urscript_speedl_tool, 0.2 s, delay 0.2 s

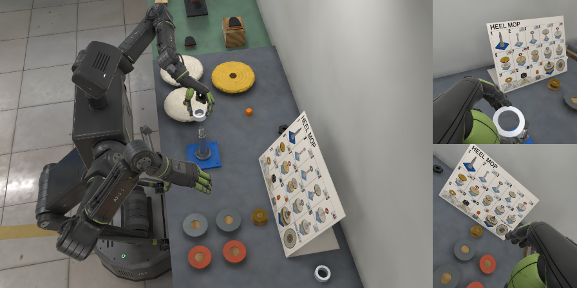R -108 1027 616, 0 100 0, 99 0 15, 96, tips 15 -12 123, 21 106 124, 4 106 125, -13 107 122, -28 104 102. L -87 1153 1004, 2 79 -62, -100 1 -2, 42, tips 14 -18 124, 24 -75 126, 6 -76 125, -11 -43 56, -22 -42 51. Base. Camera 2182, -2 80 60, 100 2 0

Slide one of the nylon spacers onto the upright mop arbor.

speedl(in_tool([-0.003, 0.001, 0.001, 0.00, 0.00, 0.00]), a=5) # right
rq_move(0) # right
set_thumb([0.000, 0.000, 0.000]) # right
set_index([0.000, 0.000, 0.000]) # right
set_middle([0.000, 0.000, 0.000]) # right
set_ring([0.000, 0.000, 0.000]) # right
set_little([0.000, 0.000, 0.000]) # right
speedl(in_tool([0.039, -0.006, 0.098, -0.02, -0.04, -0.01]), a=5) # left
rq_move(184) # left
set_thumb([0.000, 0.000, 0.000]) # left
set_index([0.000, 0.000, 0.000]) # left
set_middle([0.000, 0.000, 0.000]) # left
set_ring([0.000, 0.000, 0.000]) # left
set_little([0.000, 0.000, 0.000]) # left
set_base([0.000, 0.000, 0.00])
